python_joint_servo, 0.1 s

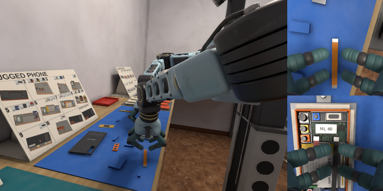R joints 87 25 -110 107 -97 54 -96, 386 18 20, 0 29 -96, 100 0 0, 7, tips 19 -12 109, 19 12 109, -19 12 109, -19 -13 109. L joints 86 80 -114 137 -105 55 -112, 323 203 30, 6 -30 -95, -98 -20 0, 15, tips 19 15 109, 19 -15 109, -19 -16 109, -19 16 109. Torso joints 656. Base. Camera 238 708 326, 20 -96 -21, -97 -21 6
right.servo_j([1.522, 0.434, -1.924, 1.873, -1.700, 0.937, -1.677])
right.gripper.move(0.007)
right.move_thumb(0.019, -0.012, 0.109)
right.move_index(0.019, 0.012, 0.109)
right.move_middle(-0.019, 0.012, 0.109)
right.move_ring(-0.019, -0.013, 0.109)
left.servo_j([1.506, 1.402, -1.988, 2.387, -1.830, 0.967, -1.948])
left.gripper.move(0.015)
left.move_thumb(0.019, 0.015, 0.109)
left.move_index(0.019, -0.015, 0.109)
left.move_middle(-0.019, -0.016, 0.109)
left.move_ring(-0.019, 0.016, 0.109)
torso.move(0.656)
base.move(0.000, 0.000, 0.000)

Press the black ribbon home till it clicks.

right.servo_j([1.522, 0.440, -1.926, 1.877, -1.701, 0.936, -1.679])
right.move_thumb(0.019, -0.011, 0.109)
left.move_thumb(0.019, 0.016, 0.109)
left.move_index(0.019, -0.016, 0.109)
left.move_ring(-0.019, 0.016, 0.108)
